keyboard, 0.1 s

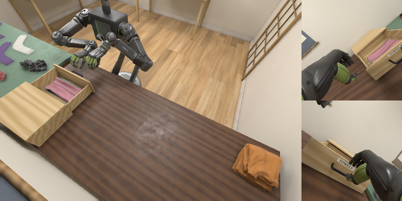R -541 764 825, -34 71 -62, -34 -70 -62, 34, tips 15 22 125, 21 71 125, 4 71 125, -13 72 122, -27 73 109. L -362 651 712, -26 91 -33, 58 42 69, 34, tips 15 -22 124, 21 -71 125, 4 -72 125, -12 -71 121, -27 -74 109. Base. Camera 886, 4 83 56, 100 -5 0

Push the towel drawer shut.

R> f5 s4
